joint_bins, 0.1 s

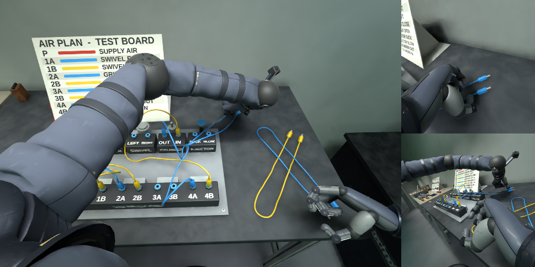R joints 14 54 -25 115 126 -64 -15, 341 -118 103, -58 65 -48, 62 74 26, 13, tips 17 27 107, 18 67 107, 6 43 75, -10 40 66, -21 39 59. L joints 87 15 -108 70 -126 89 -30, 682 154 25, 37 -6 -93, -16 -99 0, 14, tips 17 -27 107, 17 -67 108, 6 -44 74, -10 -40 66, -22 -39 60. Torso joints 680. Base. Head 26 49. Camera 120 34 526, 59 29 -75, 44 -90 0

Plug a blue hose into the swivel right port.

128 128 128 128 128 128 128 34 128 128 128 128 128 128 128 128 128 128 128 128 128 128 128 126 126 128 122 127 125 126 36 128 128 128 128 128 128 128 128 128 128 128 128 128 128 128 128 128 128 128 128 128
